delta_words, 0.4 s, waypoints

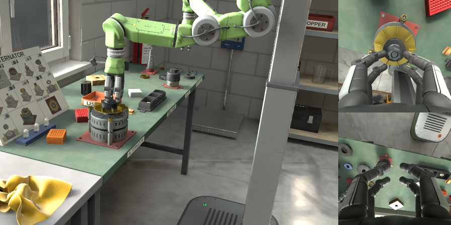R 118 372 1955, 0 100 0, -9 0 -100, 23, tips 18 -19 146, 18 20 147, -18 19 146, -18 -19 147. L -167 448 1301, 0 100 0, 4 0 100, 34, tips 18 25 146, 18 -25 146, -18 -25 147, -18 25 147. Base. Camera 614, 3 36 93, 100 -8 0

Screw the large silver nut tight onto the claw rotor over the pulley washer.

R tipaway 0 open 1t500500500i500500500m500499500r500500500 L up 1 away 3 ccw 10 close 1i500500500m500500501r500500500 B500500500
